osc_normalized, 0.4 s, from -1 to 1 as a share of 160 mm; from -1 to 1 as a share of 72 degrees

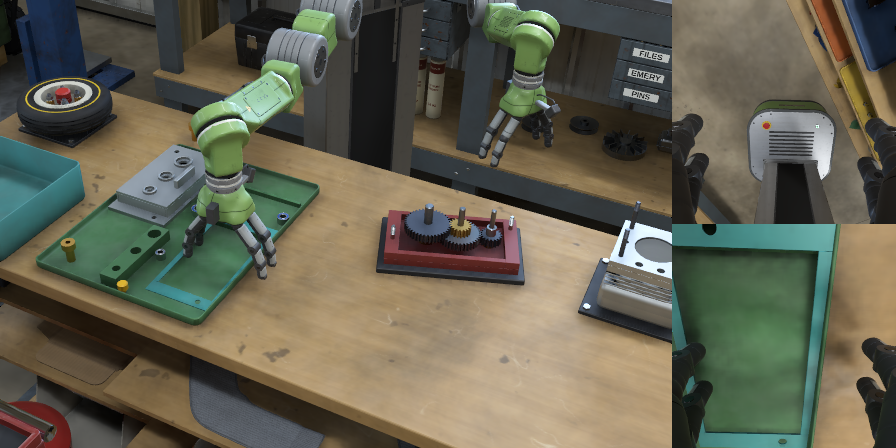R 399 -629 30, 0 1 -100, 82 57 0, 126, tips 18 -72 147, 18 72 147, -18 72 147, -18 -72 147. L 387 45 31, 0 0 -100, 0 -100 0, 126, tips 18 74 147, 18 -74 147, -18 -74 147, -18 74 147. Base. Camera 1491 -1130 984, -67 44 -60, 54 84 2

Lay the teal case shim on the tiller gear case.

[-0.024, -0.014, -0.059, 0.000, 0.000, 0.000, -1.00, 0.000, 0.000, 0.000, 0.000, 0.000, 0.000, 0.000, 0.000, 0.000, 0.000, 0.000, 0.000, -0.002, 0.001, 0.001, 0.000, 0.000, 0.000, -1.00, 0.000, 0.000, 0.000, 0.000, 0.000, 0.000, 0.000, 0.000, 0.000, 0.000, 0.000, 0.000, 0.000, 0.000, 0.000]
